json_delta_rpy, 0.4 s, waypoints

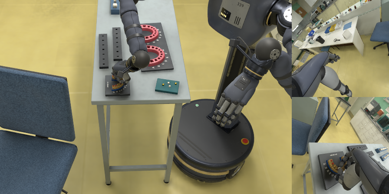R 536 -232 44, 0 0 -100, 9 -100 0, 0, tips 18 36 106, 19 54 108, 7 43 71, -10 41 63, -21 40 57. L 534 298 334, 0 0 -100, -100 0 0, 96, tips 15 12 123, 21 -106 124, 4 -106 125, -13 -107 122, -28 -104 102. Base. Camera 1223 611 1178, -47 -46 -75, -73 69 3

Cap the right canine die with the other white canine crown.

{"right": {"position": {"x": -0.8, "y": 0.7, "z": -3.0}, "grip": 0.01, "thumb": {"thumb_x": 0.0, "thumb_y": 1.0, "thumb_z": -0.4}, "index": {"index_x": -0.5, "index_y": -1.0, "index_z": 0.2}, "middle": {"middle_x": -0.1, "middle_y": 0.1, "middle_z": -0.6}, "ring": {"ring_x": -0.1, "ring_y": 0.0, "ring_z": 0.0}, "little": {"little_x": 0.4, "little_y": 0.0, "little_z": 0.1}}, "left": {"position": {"x": -0.1, "y": -0.1, "z": 0.1}}, "base": {"forward": 0.1, "left": -0.1, "turn_left": 0.0}}
